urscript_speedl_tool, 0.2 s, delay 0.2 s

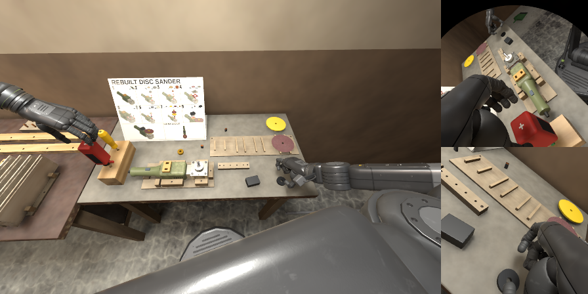R 253 592 281, -17 98 -5, -28 0 96, 29, tips 16 16 107, 16 78 108, 6 43 74, -10 40 66, -21 39 59. L -453 388 308, 0 100 0, -100 0 5, 62, tips 15 -8 124, 21 -85 125, 4 -86 125, -12 -86 122, -28 -88 109. Base. Head -17 53. Camera 641, 0 81 59, 100 0 0

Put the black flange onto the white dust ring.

speedl(in_tool([-0.004, 0.001, 0.004, 0.00, 0.00, 0.00]), a=5) # right
rq_move(177) # right
set_thumb([0.000, 0.000, 0.000]) # right
set_index([0.000, 0.000, 0.000]) # right
set_middle([0.000, 0.000, 0.000]) # right
set_ring([0.000, 0.000, 0.000]) # right
set_little([0.000, 0.000, 0.000]) # right
speedl(in_tool([-0.004, 0.001, 0.002, 0.00, 0.00, 0.00]), a=5) # left
rq_move(89) # left
set_thumb([0.000, 0.000, 0.000]) # left
set_index([0.000, 0.000, 0.000]) # left
set_middle([0.000, 0.000, 0.000]) # left
set_ring([0.000, 0.000, 0.000]) # left
set_little([0.000, 0.000, 0.000]) # left
set_base([0.000, 0.000, 0.00])
set_head([0.00, 0.00])
